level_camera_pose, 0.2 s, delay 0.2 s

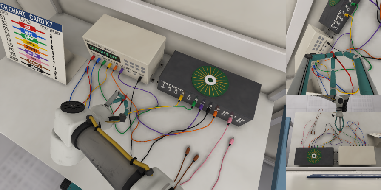R -83 573 267, 30 66 69, -27 76 -60, 8, tips 0 -8 197, 11 5 199, -10 4 199. Base. Camera 724, 0 89 45, 100 0 0
R479643317530566569473576440008t500500500i500500500m500500500 B500500500

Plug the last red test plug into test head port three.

R509644314532563571473578443000t500502499i488497496m512497496
